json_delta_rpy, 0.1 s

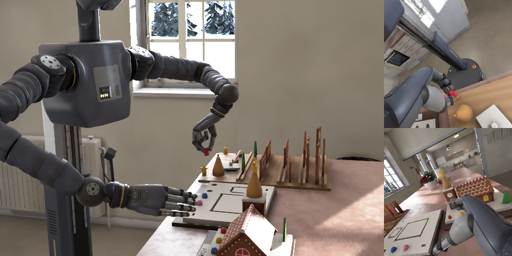R 533 -235 1024, 13 89 -44, 98 -4 20, 96, tips 15 -12 123, 21 106 124, 4 106 125, -13 107 122, -28 104 102. L 320 299 1009, 11 0 -99, 87 49 9, 10, tips 15 -33 124, 24 -59 125, 6 -58 125, -10 -41 58, -22 -41 52. Base. Camera 1211 -1238 1480, -51 83 -22, 85 52 -2

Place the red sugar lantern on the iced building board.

{"left": {"position": {"x": 13.7, "y": -22.8, "z": -0.6}, "rotation": {"roll": 0.8, "pitch": -1.0, "yaw": 0.6}, "grip": 0.00}}
